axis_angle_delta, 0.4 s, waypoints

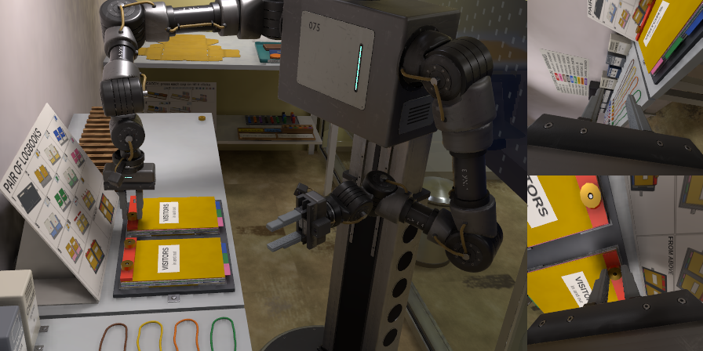R 513 -223 904, 0 0 -100, 84 -54 0, 22. L 366 113 969, 99 -6 -10, -10 1 -100, 40. Base. Camera 1024 861 1616, -57 -68 -46, -78 62 5

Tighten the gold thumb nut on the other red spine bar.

right position: 0.0 0.0 0.0; rotation: 0.00 0.00 -1.00 51.7; gripper: 1.2
left position: 0.0 0.0 0.0; rotation: -0.15 -0.82 0.55 0.1
base: 0.0 0.0 0.0
